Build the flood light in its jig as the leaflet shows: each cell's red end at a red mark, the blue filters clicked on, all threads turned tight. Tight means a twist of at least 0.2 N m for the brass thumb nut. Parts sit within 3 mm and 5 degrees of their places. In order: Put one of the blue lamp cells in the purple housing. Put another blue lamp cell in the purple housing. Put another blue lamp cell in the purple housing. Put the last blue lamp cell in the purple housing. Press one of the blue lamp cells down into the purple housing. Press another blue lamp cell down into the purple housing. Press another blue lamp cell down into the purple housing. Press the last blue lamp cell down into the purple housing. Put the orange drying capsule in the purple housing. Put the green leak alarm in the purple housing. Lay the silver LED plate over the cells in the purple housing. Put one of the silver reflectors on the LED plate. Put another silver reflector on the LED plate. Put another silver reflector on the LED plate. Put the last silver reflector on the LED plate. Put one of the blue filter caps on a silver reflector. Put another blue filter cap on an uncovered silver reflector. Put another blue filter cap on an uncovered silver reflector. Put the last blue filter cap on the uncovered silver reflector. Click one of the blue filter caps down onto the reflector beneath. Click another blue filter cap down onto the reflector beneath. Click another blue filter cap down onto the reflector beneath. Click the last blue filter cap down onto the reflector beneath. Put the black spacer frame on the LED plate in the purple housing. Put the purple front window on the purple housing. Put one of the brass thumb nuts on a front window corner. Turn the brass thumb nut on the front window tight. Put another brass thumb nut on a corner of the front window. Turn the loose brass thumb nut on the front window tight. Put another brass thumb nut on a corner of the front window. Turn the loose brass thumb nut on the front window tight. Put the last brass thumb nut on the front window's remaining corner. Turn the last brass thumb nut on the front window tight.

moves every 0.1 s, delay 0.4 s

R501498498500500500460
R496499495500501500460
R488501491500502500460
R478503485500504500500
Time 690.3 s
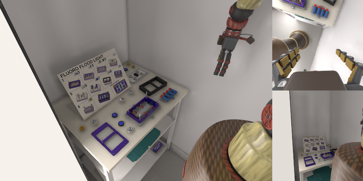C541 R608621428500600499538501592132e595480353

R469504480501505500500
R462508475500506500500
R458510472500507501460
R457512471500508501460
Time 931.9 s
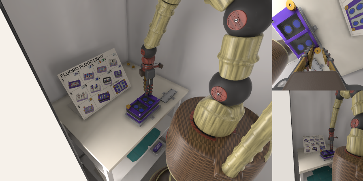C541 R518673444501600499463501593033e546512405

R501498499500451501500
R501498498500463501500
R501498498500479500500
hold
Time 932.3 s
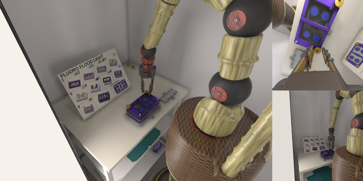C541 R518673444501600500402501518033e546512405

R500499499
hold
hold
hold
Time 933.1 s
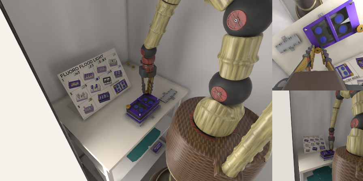C541 R518673444501600500407501463023e546512405

R500499499500560500500
R500499499501561500500
R500499499501561500500
R500499499500561500500
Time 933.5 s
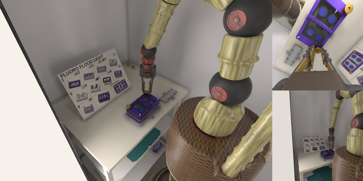C541 R518673444501600499402501519023e546512405

R500499499500561500500
R500499499500561500500
R500499499501561500500
R500499499501561500500
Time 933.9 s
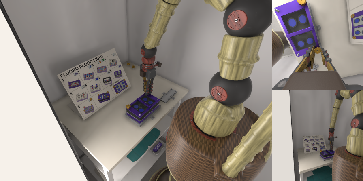C541 R518673444501600500453501588023e546512405

R500499499501560500500
R500499499501560500500
R500499499501561500500
R500499499501561500500
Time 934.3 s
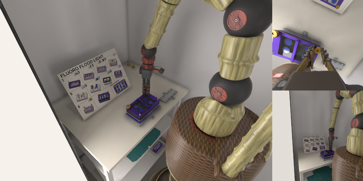C541 R518673444501600499539500592023e546512405

R500499499501560500500
R500499499501560500500
R500499499501561500500
R500499499500561500500
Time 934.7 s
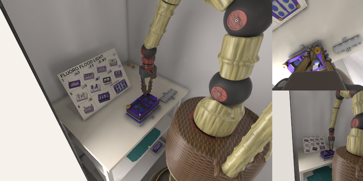C541 R518673444501600499596500527023e547512405

R500499499500560500500
R500498499500558500510
R501498499500545500500
R501498499500528500500
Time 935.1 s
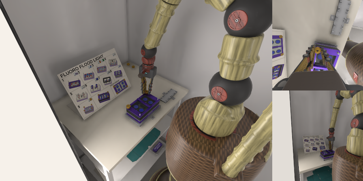C541 R518673444501600500582499442023e547512404

R501498499500508500500
R501499499500490500500
R501499499500468500500
R501499499500449500500
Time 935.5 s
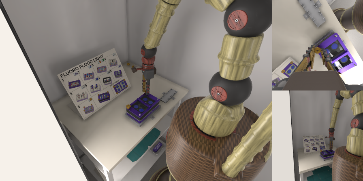C541 R518673444500600499515499401024e547512404

R500498498500441500500
R500498498500439500500
R501498499500439500500
R501499499500439500500
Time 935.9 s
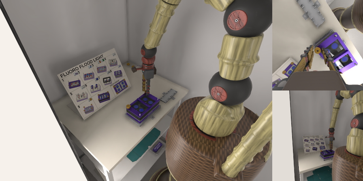C541 R518673444501600499527499404033e547512404

R501499499500439500500
R501498499500439500500
R501498499500440500500
R501498499500440500500
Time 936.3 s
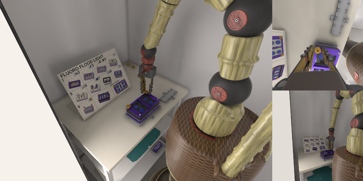C541 R518673444501600499587499450033e547512404

R500499499500439500500
R500498499500439500500
R500498499500439500500
R501498499500439500500
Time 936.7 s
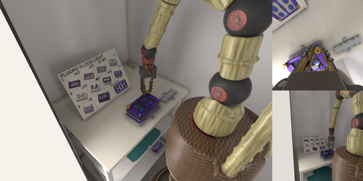C541 R518673444501600500588500547033e547512404

R501499499500439500500
R500499499500440500500
R500498499500440500500
R500498499500439500500
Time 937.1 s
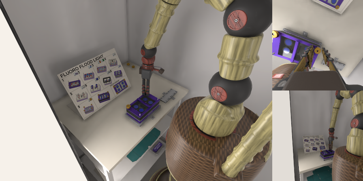C541 R518673444501600500529500596033e547512404

R501498499500439500500
R501498499500441500484
R500498499500451500500
R500499499500463500500
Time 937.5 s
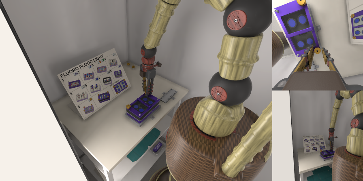C541 R518673444501600499444501583033e546512405

R501499499500479500500
hold
R501498498
hold
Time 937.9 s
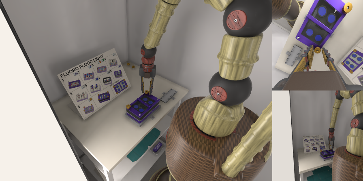C541 R518673444501600499401501510033e546512405

hold
hold
R500499498500525500500
R500499498500550500490
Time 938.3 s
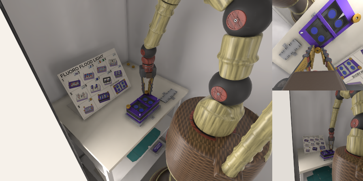C541 R518673444501600499401501485024e546512405

R500499498500560500500
R500499498500561500500
R500499498501561500500
R500499499501561500500
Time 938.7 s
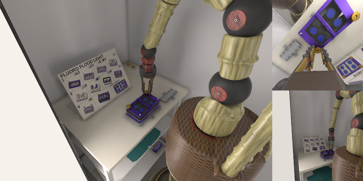C541 R518673444501600499400501498023e546512405

R500499499500561500500
R500499499500561501500
R499499499501561500500
R499499499501562500500
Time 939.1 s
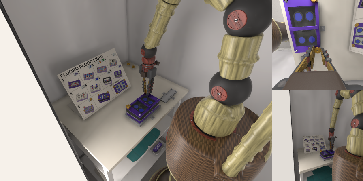C541 R518673444501600499435501576023e546512405

R500499499501561500500
R500498499501561500500
R500498499501561500500
R500498500501561500500
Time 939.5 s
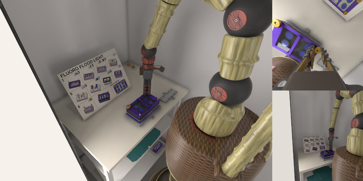C541 R518673444501600499518501598023e546512405

R501498500501560500500
R501498500501560500500
R501498500501560499500
R501498500501560499500
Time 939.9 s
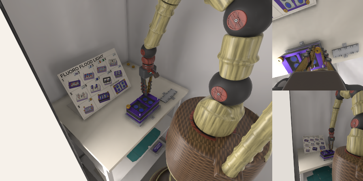C541 R518673444501600499588500547023e546512405

R501498500501560499500
R501498500501561499500
R501498499501561499500
R502498499500558500510
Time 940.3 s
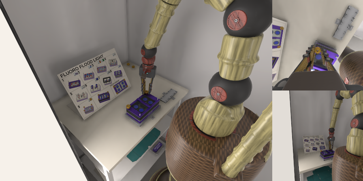C541 R518673444500600499592499461023e547512405

R502498499500544500500
R502498499500527499500
R501498499500508499500
R500499499500491500500
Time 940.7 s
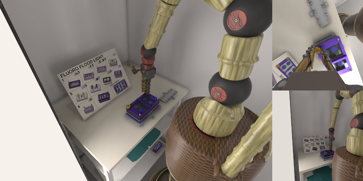C541 R518673444501600499528499404023e546512404

R500499498500468500500
R501498498500449500500
R501498498500440500500
R501498499500439500500
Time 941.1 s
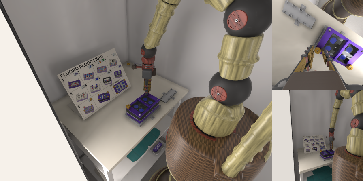C541 R518673444501600499484499401033e547512404

R501499499500439500500
R501499499500440500500
R501498499499440500500
R501498499499439500500
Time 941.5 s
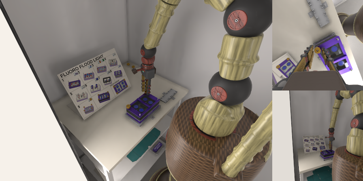C541 R518673444501600499547499412033e546512404

R501498500500439501500
R500499499500439501500
R500498499500439500500
R500498499500439500500
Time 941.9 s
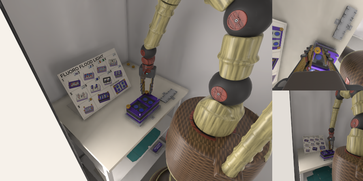C541 R518673444501600499598499481033e546512404

R500498499500439500500
R501499499500440500500
R501499499500440500500
R501498499500439500500
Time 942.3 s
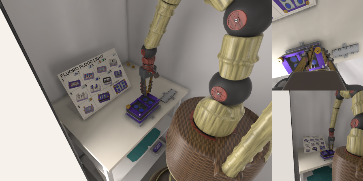C541 R518673444501600499576500565033e546512405

R500498499500439500500
R500498499500439500500
R500498499500439500500
R500498499500441500480
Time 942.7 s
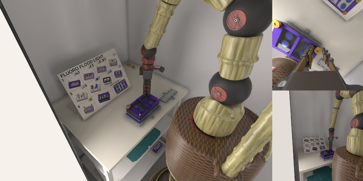C541 R518674444501600499497501600033e546512405

R501499499500451500500
R501499499500463500500
R501498498500480500500
R500498498500493500500
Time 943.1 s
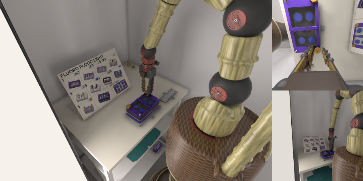C541 R518673444501600499420501559033e546512405

hold
hold
hold
hold
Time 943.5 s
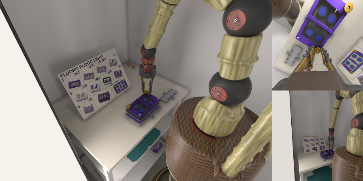C541 R518673444501600500400501508024e546512405

R500498499500525501500
R501498499500550501500
R500498499500560500500
R500498499501560500500
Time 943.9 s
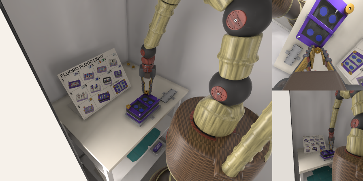C541 R518673444501600500400501507023e546512405

R500498498501560500500
R501498499501560500500
R501498499501560500500
R501498499501561500500
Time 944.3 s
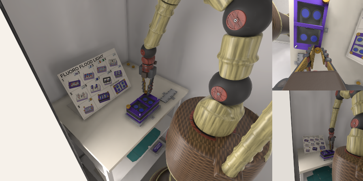C541 R518673444501600499420501560023e546512405

R500498499501561500500
R500498499501560500500
R500498499501560500500
R501498499501560500500
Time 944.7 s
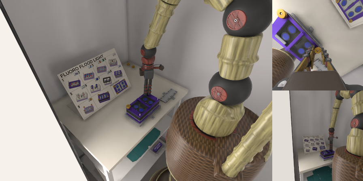C541 R518674444501600499496501600023e546512405

R501498499501560500500
R501498499501560499500
R501498499501560499500
R501498499501560499500
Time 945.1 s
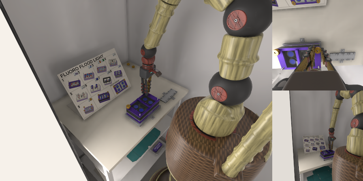C541 R518674444501600499575500566023e546512405

R501498499501560499500
R501498499501560500500
R501498499500561500500
R501498499500560500500
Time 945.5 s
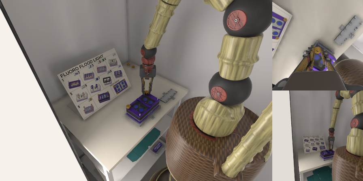C541 R518674444500600499599499483023e547512405

R501498499500556500500
R501498499500551500500
R501498499500546500500
R501498499500539500500
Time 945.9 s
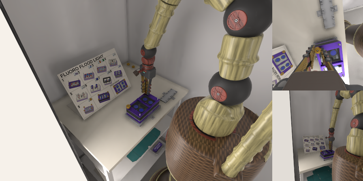C541 R518674444501600499549499413023e547512404

R501498499500524500500
R501498499500510499500
hold
hold
